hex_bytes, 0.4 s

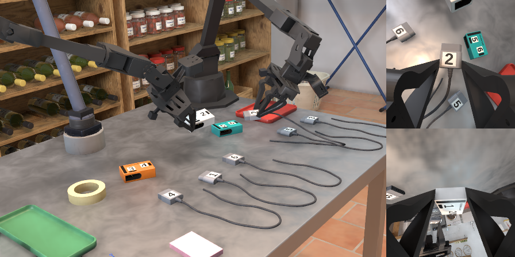R -35 400 1112, 40 80 44, -52 -19 83, 44. L 144 386 1139, -54 84 7, -8 -14 99, 34. Camera 1268, -2 35 94, 100 5 0

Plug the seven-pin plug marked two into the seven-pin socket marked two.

67D8978746F875F95D6149F6ACB8878E58302B88E2
